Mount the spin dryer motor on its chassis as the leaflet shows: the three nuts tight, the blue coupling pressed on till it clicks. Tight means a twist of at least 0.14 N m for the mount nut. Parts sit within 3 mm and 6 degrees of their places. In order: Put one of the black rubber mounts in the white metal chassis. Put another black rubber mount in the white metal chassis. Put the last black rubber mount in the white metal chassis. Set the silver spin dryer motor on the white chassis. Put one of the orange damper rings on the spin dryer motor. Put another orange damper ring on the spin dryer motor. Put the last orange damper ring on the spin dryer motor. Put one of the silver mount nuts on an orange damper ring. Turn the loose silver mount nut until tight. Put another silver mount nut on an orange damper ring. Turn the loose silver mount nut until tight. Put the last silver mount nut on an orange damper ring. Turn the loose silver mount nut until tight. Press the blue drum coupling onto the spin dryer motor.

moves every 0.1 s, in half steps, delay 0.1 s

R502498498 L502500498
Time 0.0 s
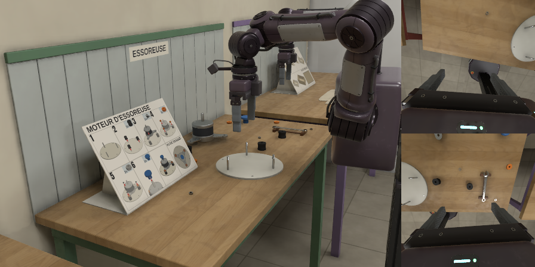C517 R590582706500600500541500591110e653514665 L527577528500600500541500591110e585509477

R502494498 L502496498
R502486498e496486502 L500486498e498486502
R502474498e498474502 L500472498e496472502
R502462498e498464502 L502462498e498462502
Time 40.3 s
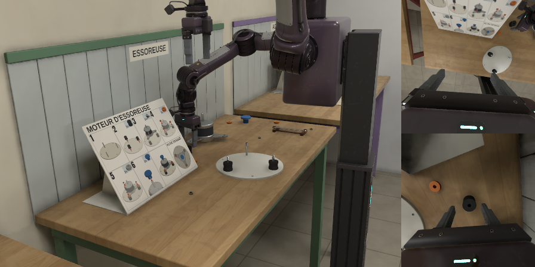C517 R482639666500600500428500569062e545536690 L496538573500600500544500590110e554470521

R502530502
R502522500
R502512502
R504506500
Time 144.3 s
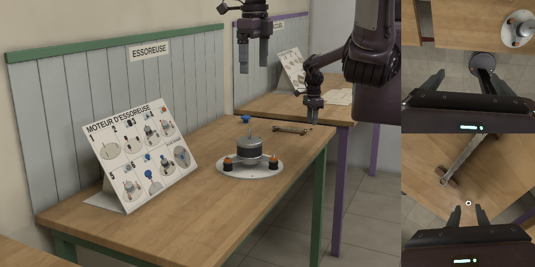C517 R629641735500600500468500595034e662539675 L533538524500600500551500586110e585471466

R498526498500488500500
R500516496
R500508496
hold
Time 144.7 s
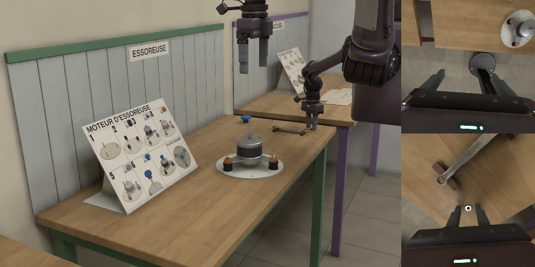C517 R629647735500600500459500591034e659542675 L533538524500600500551500586110e585471466

hold
hold
R500498498502500500466
hold
R502496498500500500500
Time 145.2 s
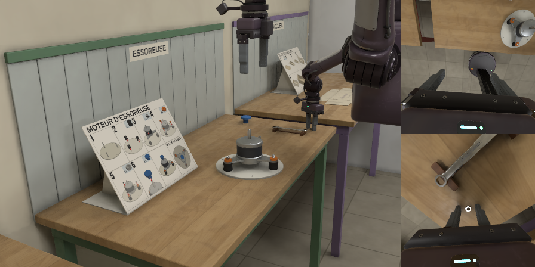C517 R628648735500600500459500591034e659542675 L533538524500600500551500586110e585471466

hold
hold
R500498496
R500492496
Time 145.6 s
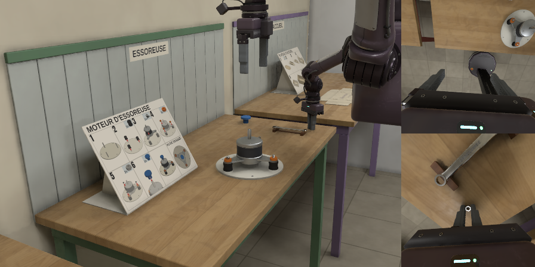C517 R629647735500600500459500591012e659542675 L533538524500600500551500586110e585471466

R500484496
R500468496
R501450494
R497440486500492500500
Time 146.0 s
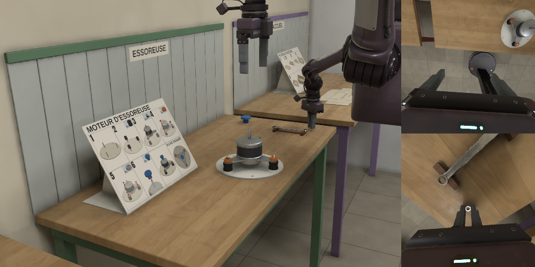C517 R628644735500600500459500591012e661540675 L533538524500600500551500586110e585471466

R489442473500478500500
R477452453500462500500
R467468432498446498500e524476499
R458480417498432498500
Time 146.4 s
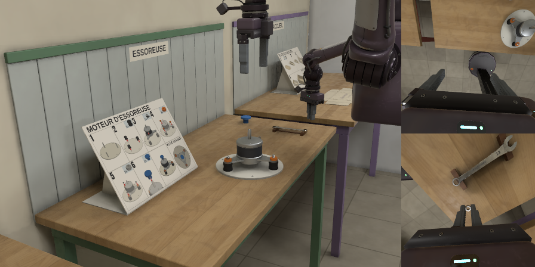C517 R626632729499600501444499583012e669534675 L533538524500600500551500586110e585471466

R453488409500424500500
R452492404500422500500
R452492404500420500500
R450492404498420500500
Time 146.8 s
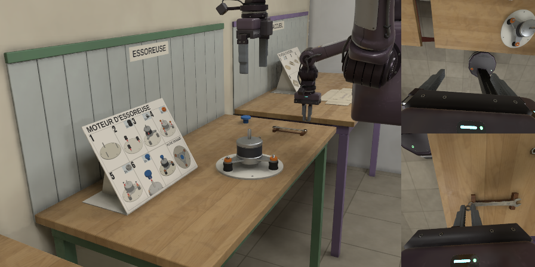C517 R615630710500600501408500540012e673532674 L533538524500600500551500586110e585471466

R450492404498420500500e479490504
R450492402500420500500e474482503
R450492402500420500500
R452490404498420500500
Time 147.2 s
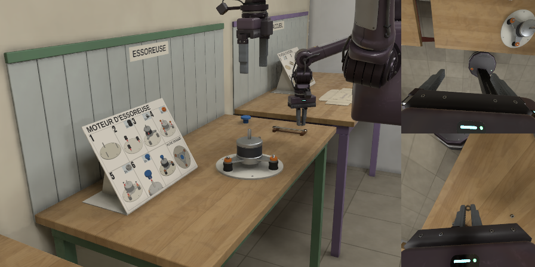C517 R604628689500600501402500479012e670529674 L533538524500600500551500586110e585471466

R452492404498422500500
R452494402500420500500
R452492402500420500500
R452492404498420500500
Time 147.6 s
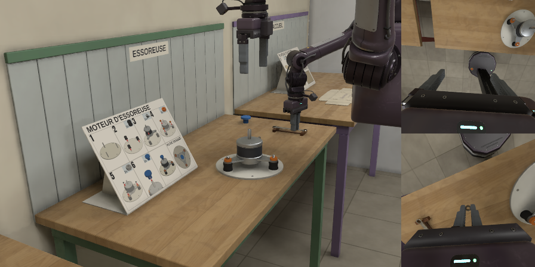C517 R593627668500600501433501426012e659527675 L533538524500600500551500586110e585471467

R450492404498420500500e422482492
R450492404500420502500e413480483
R452494404500422502500e412482477
R454494405500422500500
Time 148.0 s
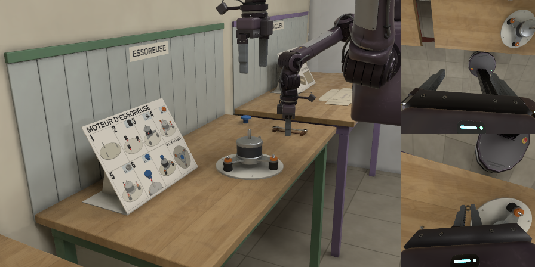C517 R581625647500600501489501401012e642523673 L533538524500600500551500586110e585471466

R452492404500420500500
R453494409498422500500
R455496413498426500500
R462500426500436500500
